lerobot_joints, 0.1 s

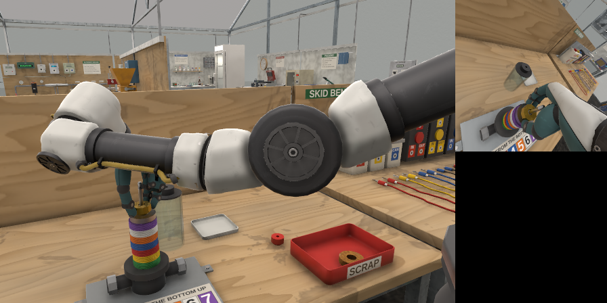R joints 57 -12 37 -44 -100 97, 618 -210 165, 0 0 -100, -3 -100 0, 32, tips 15 23 124, 24 70 126, 6 71 126, -10 43 56, -22 42 51. Torso joints 413. Base. Camera 227 232 413, 41 -88 -24, -91 -41 -1
{"j1.pos": 57.0, "j2.pos": -12.5, "j3.pos": 37.0, "j4.pos": -44.0, "j5.pos": -100.2, "j6.pos": 97.0, "grip.pos": 34, "thumb_x.pos": 15.2, "thumb_y.pos": 23.2, "thumb_z.pos": 124.1, "index_x.pos": 24.2, "index_y.pos": 70.2, "index_z.pos": 125.5, "middle_x.pos": 6.4, "middle_y.pos": 70.9, "middle_z.pos": 125.7, "ring_x.pos": -10.1, "ring_y.pos": 43.1, "ring_z.pos": 55.8, "little_x.pos": -21.9, "little_y.pos": 41.8, "little_z.pos": 51.0, "t1.pos": 412.8, "forward.pos": 0.0, "left.pos": 0.0, "turn_left.pos": 0.0}

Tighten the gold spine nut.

{"j1.pos": 49.4, "j2.pos": -12.8, "j3.pos": 51.5, "j4.pos": -45.4, "j5.pos": -95.0, "j6.pos": 78.6, "grip.pos": 45, "thumb_x.pos": 15.3, "thumb_y.pos": 18.7, "thumb_z.pos": 124.2, "index_x.pos": 24.2, "index_y.pos": 75.0, "index_z.pos": 125.6, "middle_x.pos": 6.4, "middle_y.pos": 75.3, "middle_z.pos": 125.7, "ring_x.pos": -10.1, "ring_y.pos": 41.5, "ring_z.pos": 59.8, "little_x.pos": -21.9, "little_y.pos": 41.3, "little_z.pos": 54.0, "t1.pos": 412.7, "forward.pos": 0.1, "left.pos": 0.0, "turn_left.pos": 0.0}
